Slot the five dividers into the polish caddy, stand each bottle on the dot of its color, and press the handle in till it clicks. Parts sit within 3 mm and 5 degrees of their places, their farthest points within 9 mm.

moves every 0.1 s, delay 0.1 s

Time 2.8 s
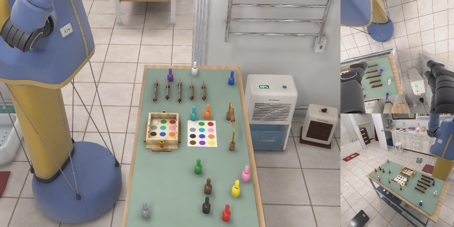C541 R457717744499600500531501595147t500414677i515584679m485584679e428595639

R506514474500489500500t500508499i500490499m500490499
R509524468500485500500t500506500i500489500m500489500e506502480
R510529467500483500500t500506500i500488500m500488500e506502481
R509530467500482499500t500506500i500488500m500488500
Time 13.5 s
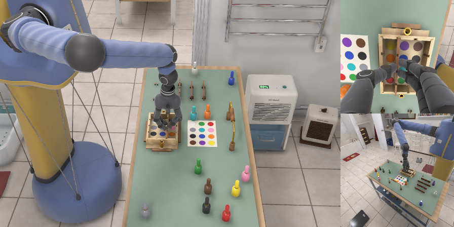C541 R497809590497600502400497504000t500488676i515510678m485510678e437669519

R499504501e501512497
R499503502e501508498
R499501502
hold
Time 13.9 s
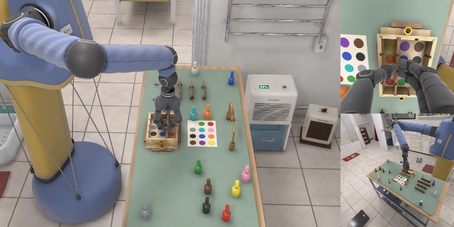C541 R497811590497600502400497504000t500488676i515510678m485510678e437673518

hold
R499500501t500508497i500494498m500493498
Rt500501500i500499500m500499500
Rt500499500i500501500m500501500
R499497501t500498500i500503500m500503500
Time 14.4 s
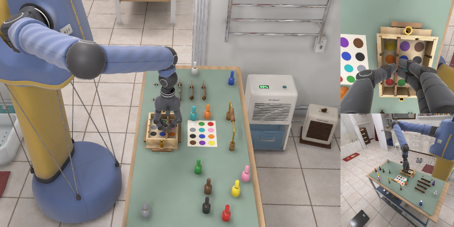C541 R497812590497600502400497504001t500487676i515511678m485511678e437673518

R499492501t500497499i500504499m500504499
R500486503t500493500i500508500m500508500
R502482513t500492500
R504482525t500495500i500505500
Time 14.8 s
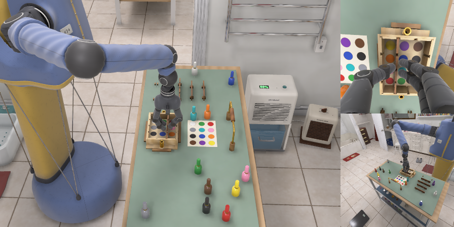C541 R497809590497600502400497504009t500483676i515515678m485515678e436672517

R508485539t500498500i500503500e522491523
R510489548499500500500m500501500e530493530
R511492553499499499500e532496532
R510495554e532500533
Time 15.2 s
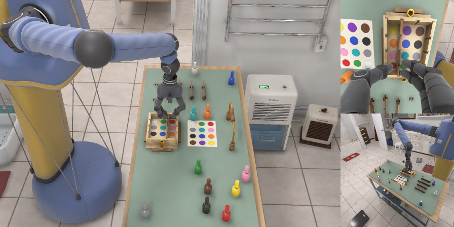C541 R500803604497600501400497504019t500478676i515520678m485520678e444668527

R510497552e531502534
R510498553500500499500e530502535
R510499553e529504536
R510500554e528505537
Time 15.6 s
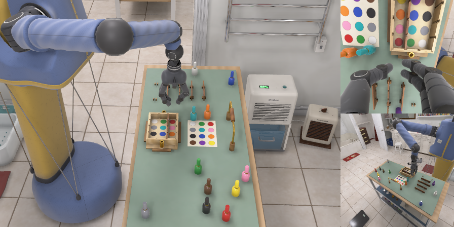C541 R505802629498600500400498503020t500478676i515521678m485520678e461667546

R510501554500500499500e528507540
R511502553e526507540
R510506549e524509539
R509509544500500499500
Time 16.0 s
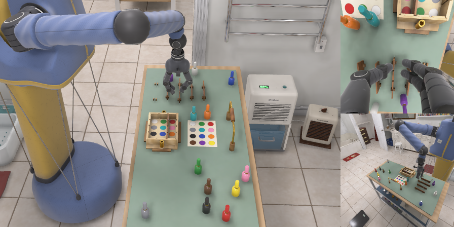C541 R510803651499600500400499503020t500478676i515521678m485520678e473670564

R505511531
R502510517
R500506506
hold
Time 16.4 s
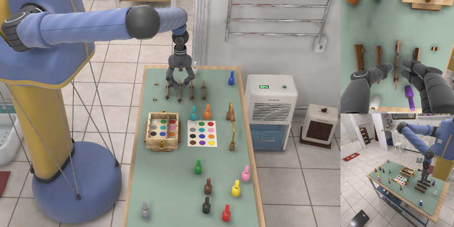C541 R512808662499600499400499503020t500478676i515521678m485520678e477673572

hold
hold
R500504502t500503500i500496500m500495500
R499509502t500504500
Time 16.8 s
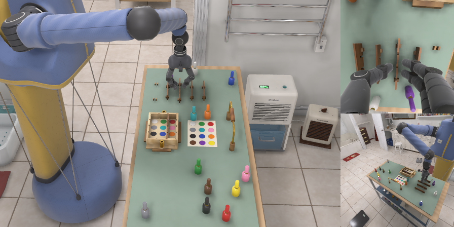C541 R512808662500600500400500503020t500478676i515521678m485520678e477673572

R498512502t500504500i500495500m500494500
R498511501t500504500i500495500m500494500
R499507501t500504500i500495500m500494500
Rt500504500i500495500m500494499
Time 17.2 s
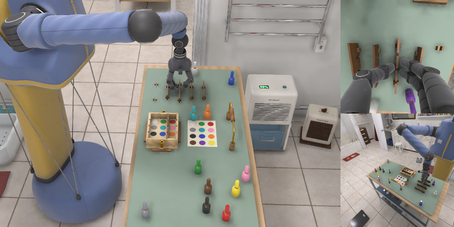C541 R512813662500600500400500503010t500483676i515515678m485514678e478677572

Rt500504500i500495500m500495499
Rt500499500i500495500m500499500
Rt500501500i500499500
Rt500506497i500497498m500495497
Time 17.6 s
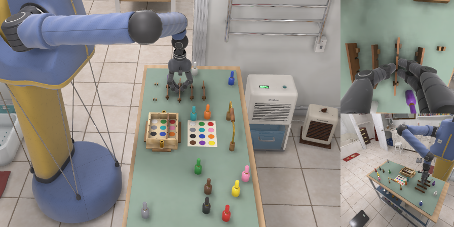C541 R512814662500600500400500503003t500484677i515510678m485510679e478677572

Rt500513495i500493497m500490496
Rt500516493i500490495m500488495
R499495501t500514494i500490495m500488495
R499488501i500489495m500487495
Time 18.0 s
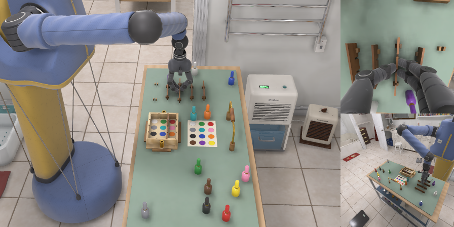C541 R512813662500600500400500503000t500487676i515510678m485510678e478677572

R498481497
R496476490i500490496e490483488
R491476477t500514494e484481478
R486480463499500500500
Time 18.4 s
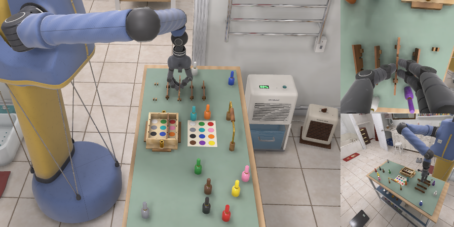C541 R511807660500600500400500503000t500487676i515510677m485509678e476672570

R482485453
R481487449498500500500
R481490449e472491462
R482491450498500501500e470490462
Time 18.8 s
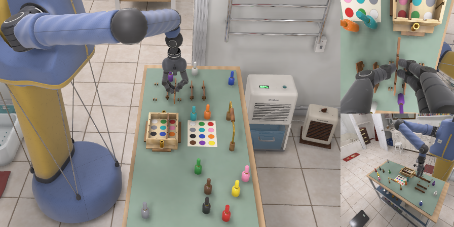C541 R505800641501600499400501503000t500487676i515510678m485509678e465666554

R481493450498500501500e469492463
R481493449497500501500
R481494448
R481495448498500501500
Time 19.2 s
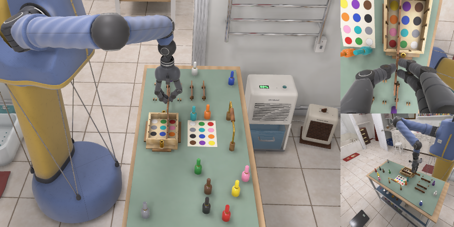C541 R496797617500600496400500503000t500487676i515510678m485509678e448662533

R481498449498500500500e464499466
R482502452498500500500
R486505463498500500500
R491508477
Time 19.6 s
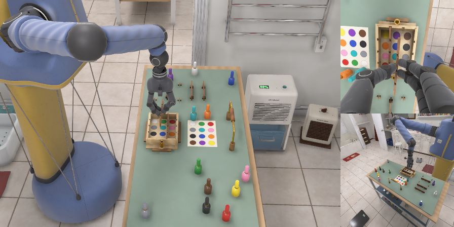C541 R489797598500600495400500503000t500487676i515510678m485509678e436662522

R496508490
R499504497
hold
hold
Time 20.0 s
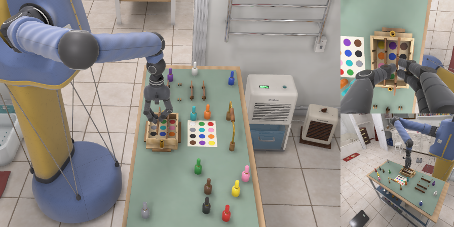C541 R487800591500600494400500503000t500487676i515510678m485509678e433665518

hold
R499499502500500501500
R499500502500499502500
R499500502500498503500
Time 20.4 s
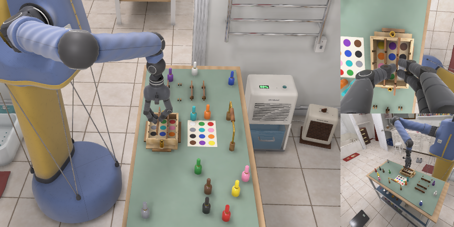C541 R487800591499600494400499503000t500487676i515510678m485509678e433665518

R499500501500498503500
R499500501500499503500
R499502501
R500503501
